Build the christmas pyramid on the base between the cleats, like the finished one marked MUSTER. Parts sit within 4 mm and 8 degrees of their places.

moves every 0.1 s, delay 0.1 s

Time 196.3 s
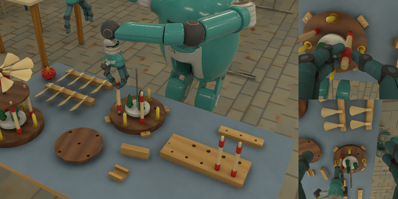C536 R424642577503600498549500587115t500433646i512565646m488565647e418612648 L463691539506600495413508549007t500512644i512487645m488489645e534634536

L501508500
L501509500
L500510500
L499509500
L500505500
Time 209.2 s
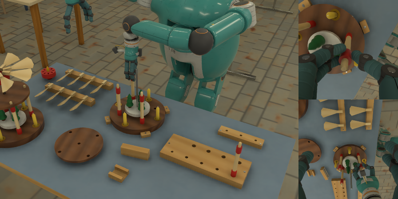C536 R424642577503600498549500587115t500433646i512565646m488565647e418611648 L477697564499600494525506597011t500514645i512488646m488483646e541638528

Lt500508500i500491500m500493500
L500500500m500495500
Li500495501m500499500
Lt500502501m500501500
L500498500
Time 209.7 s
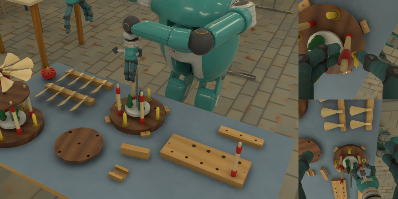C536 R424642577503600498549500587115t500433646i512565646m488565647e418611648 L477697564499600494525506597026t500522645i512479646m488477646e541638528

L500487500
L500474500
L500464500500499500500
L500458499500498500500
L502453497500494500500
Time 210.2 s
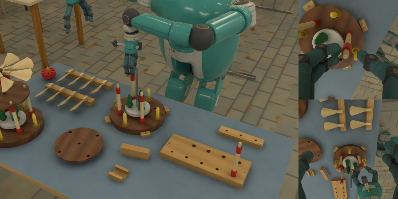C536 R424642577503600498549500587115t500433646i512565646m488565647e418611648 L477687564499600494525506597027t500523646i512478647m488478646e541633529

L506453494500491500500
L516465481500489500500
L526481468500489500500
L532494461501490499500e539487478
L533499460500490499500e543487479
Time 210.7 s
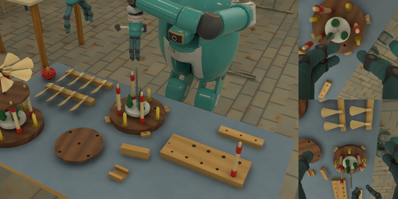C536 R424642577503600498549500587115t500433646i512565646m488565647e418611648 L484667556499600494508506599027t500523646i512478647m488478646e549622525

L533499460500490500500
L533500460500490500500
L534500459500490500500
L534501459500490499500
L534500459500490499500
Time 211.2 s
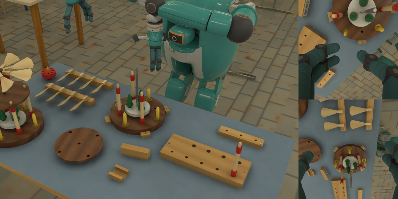C536 R424642577503600498549500587115t500433646i512565646m488565647e418612648 L502667534500600495489505599027t500523646i512478647m488478646e572620514

L533500460500491500500
L532500460500491500500
L533500460500490499500e534499499
L533500460499490499500e533498501
L533500460499490500500e531500502
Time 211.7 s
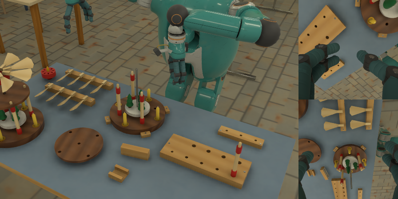C536 R424642577503600498549500587115t500433646i512565646m488565647e418612648 L521667511502600495471505596027t500523646i512478647m488478646e593621511

L533501460500490500500
L533502460500490500500
L533503460500490500500
L533505460500491500500
L533507460499491499500
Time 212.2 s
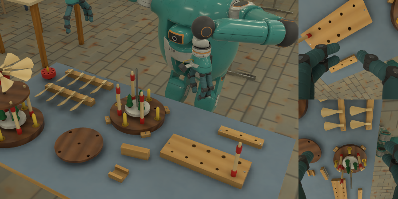C536 R424642577503600498549500587115t500433646i512565646m488565647e418611648 L540668489502600496453505588027t500523646i512478647m488478646e609622513

L533509460499490499500
L532510461500490500500
L533512461500490500500
L532512461499491500500
L530514464499491500500
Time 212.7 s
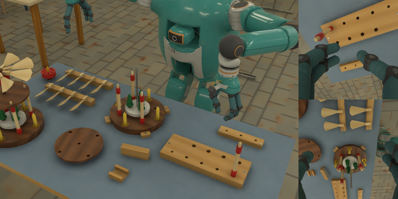C536 R424642577503600498549500587115t500433646i512565646m488565647e418611648 L558673467503600497437505578027t500523646i512478647m488478646e615625513

L523519472499493500500
L516524481500495499500
L507522490e498504499
L502517497499499500500e502503500
L501509500
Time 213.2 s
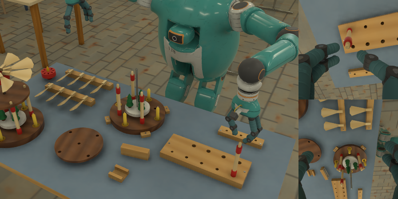C536 R424642577503600498549500587115t500433646i512565646m488565647e418612648 L569683454504600497429505570027t500523646i512478647m488478646e614629513

hold
hold
L499500500
L499501500
L499508501
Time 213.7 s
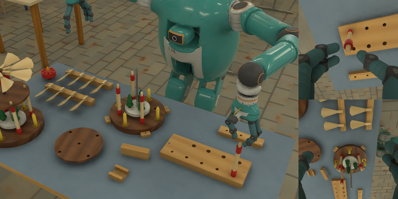C536 R424642577503600498549500587115t500433646i512565646m488565647e418612648 L569686454504600496429506570027t500523646i512478647m488478646e615630513

L499517502499500499500
L499521501
L500520500
L500517500
L500513500
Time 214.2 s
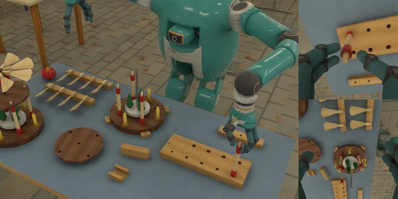C536 R424642577503600498549500587115t500433646i512565646m488565647e418612648 L569695454505600495429507570027t500523646i512478647m488478646e615633512

hold
L500502500
Lt500495500i500504500m500504500
Lt500494500i500505500m500510500
Lt500494500i500505500
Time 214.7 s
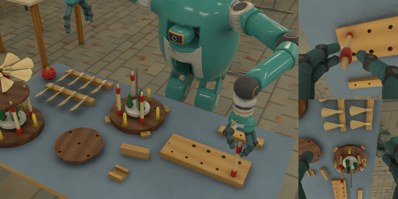C536 R424642577503600498549500587115t500433646i512565646m488565647e418612648 L569697454505600495429507570023t500520646i512480647m488480646e615635512

Lt500494500i500505500m500505500
Li500505500m500503500
Lt500498499i500501500m500501500
Lt500491495i500507497m500507497
Lt500483492i500513495m500513495
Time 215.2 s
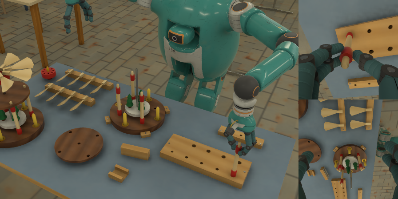C536 R424642577503600498549500587115t500433646i512565646m488565647e418612648 L569697454505600495429507570012t500515646i512485647m488487647e615635512

Lt500482491i500514494m500513494
Li500514494m500513495
Lt500489495i500511496m500507497
Lt500490496i500510496
Lm500506498
L500498500
L500488500
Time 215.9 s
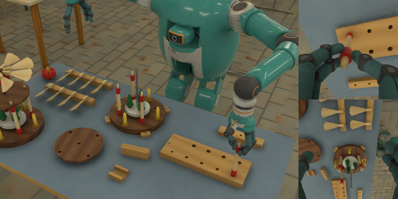C536 R424642577503600498549500587115t500433646i512565646m488565647e418612648 L569697454505600495429507570007t500513645i512486646m488490645e615635512

L499477502500501500500
L493473511500507500500
L486474521500514500500
L479476531500521500500t500490496i500509497m500506498
L474477537501525500500
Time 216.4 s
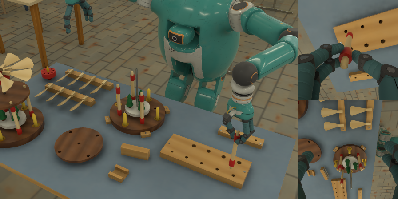C536 R424642577503600498549500587115t500433646i512565646m488565647e418612648 L566686459504600494437507577008t500513645i512486646m488490646e617630513

L472479540501527500500
L471482541500528500500t500489495i500511496m500507497
L471487542501528500500t500488494i500512495e495491500
L470491543501527500500t500490496i500510496
L470495543501527500500t500492497i500509497m500505498
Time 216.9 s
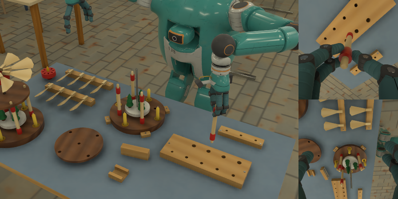C536 R424642577503600498549500587115t500433646i512565646m488565647e418612648 L551676481502600493483507598007t500512645i512485646m488490646e617625514

L470498544501527500500t500491497
L470499544501527501500t500491496i500509496
L469500543501526501500
L469500543500526500500
L469500544500527500500e470498496
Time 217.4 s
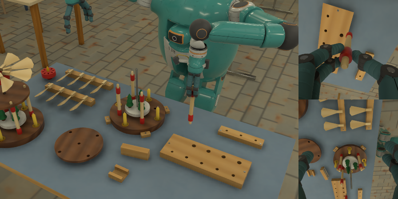C536 R424642577503600498549500587115t500433646i512565646m488565647e418611648 L534675505498600494534506594008t500513645i512485646m488490646e609625512

L470501544501527500500
L470503543501527500500
L470505543501527500500
L470506543501527500500
L470507543500526501500
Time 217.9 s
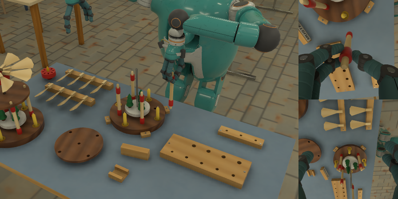C536 R424642577503600498549500587115t500433646i512565646m488565647e418611648 L517676529496600496576506565008t500513645i512485646m488490646e590626510

L472509540500525501500
L478516532500520500500e468507505
L485522522501514500500
L492522511501507500500
L497518503500502501500
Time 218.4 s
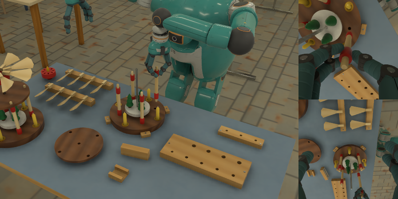C536 R424642577503600498549500587115t500433646i512565646m488565647e418612647 L503683548495600498596505528008t500513645i512485646m488490646e571631513

L500511500
hold
hold
hold
L500507499500500499500
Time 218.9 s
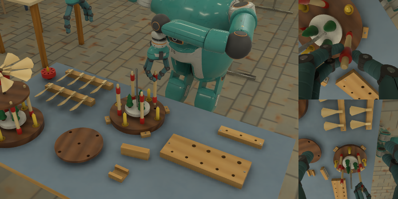C536 R424642577503600498549500587115t500433646i512565646m488565647e418612648 L503688549494600498596506527008t500513645i512485646m488490646e571633513

L501513498
L501512499
L500508500
L500508500
L500509500
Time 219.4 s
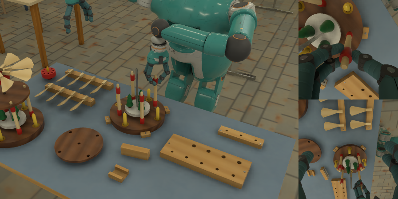C536 R424642577503600498549500587115t500433646i512565646m488565647e418612647 L503694548495600498596505527008t500513645i512485646m488490646e570636512

L500509500
L500509500
L500506500
hold
Lt500490496i500511496m500507497
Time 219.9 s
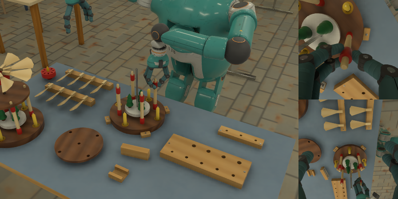C536 R424642577503600498549500587115t500433646i512565646m488565647e418612648 L503697548495600498596505527008t500513645i512485646m488490646e570639512

Li500510496m500506497
Lt500492497i500508497m500505498
Lt500497499i500503499m500502499
Lt500501500i500499500m500499500
Lt500502500i500498500m500498500
Lt500503500i500497500m500496500
Lt500504500i500496500m500495501
Lt500508500i500493500m500490501
Li500495500
Li500498500
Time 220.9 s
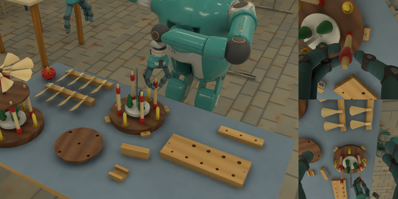C536 R424642577503600498549500587115t500433646i512565646m488565647e418612647 L503698548495600498596505527022t500520645i512479646m488482646e570639512

hold
R500502499t500505500i500495500m500496500 L500498500
R500510492497498501500t500512500i500487500m500488500 L500486500
R501520483494496502500m500488500 L500473500500499500500
R501529476491494503500t500508500i500488500m500488500 L501466498500493500500
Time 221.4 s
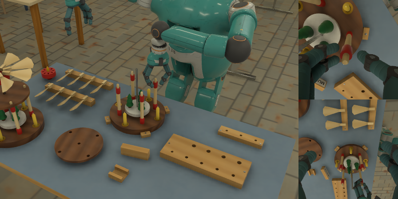C536 R424645575502600495547503588100t500441646i512557646m488558647e418612647 L503693548495600498596505527028t500523645i512478646m488478646e571637512

R501536470488492503500t500505500i500487500m500488500 L502466496500484499500t500505500i500495500m500495500
R501539468487492503500t500504500i500487500m500488500e496513500 L504472494500472499500t500514500i500487500m500486500
R501539468487492504500t500506499i500488500m500488500e497513498 L505480492500461499500t500521500i500479500m500479500e505482501
R501539468488492504500t500508499i500488500m500488500e497516496 L505484490500456499500t500525500i500474500m500474500e506483501
R501539467487491504500t500509500i500488500m500488500 L506484490500455499500t500525500i500472500m500472500
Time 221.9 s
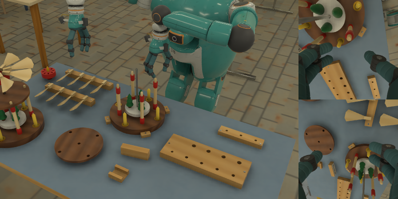C536 R425665558498597474533525591073t500450645i512540646m488540647e416619646 L505678545497600496572505569058t500539645i512463646m488463647e572627513

R501540467487491504500t500509500i500488500m500488500 L506485490501455499500t500523500i500478500m500477500
R501540468488492504500t500510500i500495500m500495500 L506484490501455499500i500484500m500484499
R501540468488492504500t500512500i500495500m500495500 L506484490501455499500t500509500
R501539467487492504500t500512500m500497500 L506484491500456499500
R500540467487492503500t500501500i500499500m500498500 L506484490500456499500m500499500e509485502
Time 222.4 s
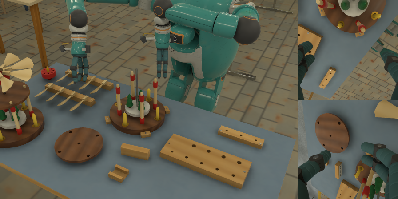C536 R426687539498588452516547587046t500465645i512528646m488529647e414631641 L508669540501600497495503600113t500566646i512435647m488435647e576620513

R500540468487492504500t500503499i500496499m500494499 L506484490501455500500e510483503
R500539469488492504500t500502500i500501500m500499500 L506484490501455500500
R501540471489493503500t500505500i500498500m500498500 L506484490501455500500
R500536479492495503500t500507499i500496499m500497499e504524488 L506484490501456500500
R499533488495497502500t500500501i500500501m500501500e504519491 L506484490500455500500
